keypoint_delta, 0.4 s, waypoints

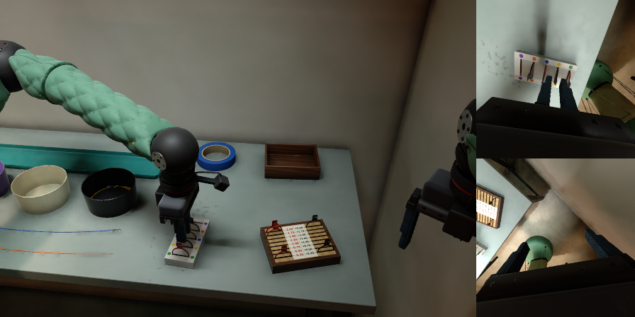R 286 443 392, 0 100 0, 76 0 -65, 110. L -118 637 641, 0 100 0, -21 0 -98, 16. Camera 700, 0 57 82, 100 0 0

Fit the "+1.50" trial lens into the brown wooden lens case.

R500500500500500499500500499 L499502499504501516498501485
